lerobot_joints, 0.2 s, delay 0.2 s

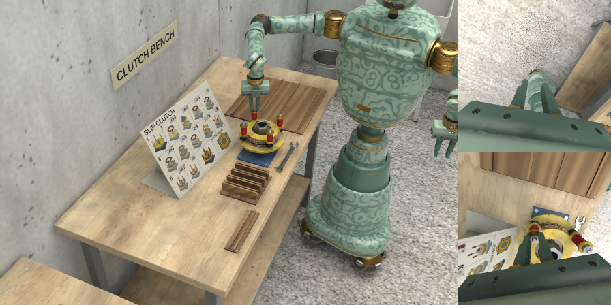R joints 92 58 -93 96 -123 103 -35, 478 -337 158, 0 1 -100, -66 75 1, 16. L joints 86 80 -76 118 132 -118 -77, 371 390 216, 0 0 -100, 42 -91 0, 27. Torso joints 406. Base. Camera 1834 631 1273, -60 -49 -63, -63 78 -1
{"right_j1.pos": 92.4, "right_j2.pos": 58.3, "right_j3.pos": -93.3, "right_j4.pos": 96.4, "right_j5.pos": -123.3, "right_j6.pos": 102.8, "right_j7.pos": -35.0, "right_grip.pos": 14, "left_j1.pos": 85.8, "left_j2.pos": 80.2, "left_j3.pos": -75.8, "left_j4.pos": 118.3, "left_j5.pos": 131.7, "left_j6.pos": -118.0, "left_j7.pos": -77.1, "left_grip.pos": 25, "t1.pos": 406.0, "forward.pos": 0.0, "left.pos": 0.0, "turn_left.pos": 0.0}

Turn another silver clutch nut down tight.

{"right_j1.pos": 87.9, "right_j2.pos": 58.3, "right_j3.pos": -87.3, "right_j4.pos": 96.8, "right_j5.pos": -127.4, "right_j6.pos": 106.7, "right_j7.pos": 11.8, "right_grip.pos": 0, "left_j1.pos": 85.8, "left_j2.pos": 80.4, "left_j3.pos": -75.8, "left_j4.pos": 118.3, "left_j5.pos": 131.6, "left_j6.pos": -118.0, "left_j7.pos": -77.2, "left_grip.pos": 25, "t1.pos": 406.0, "forward.pos": 0.0, "left.pos": -0.1, "turn_left.pos": 0.0}
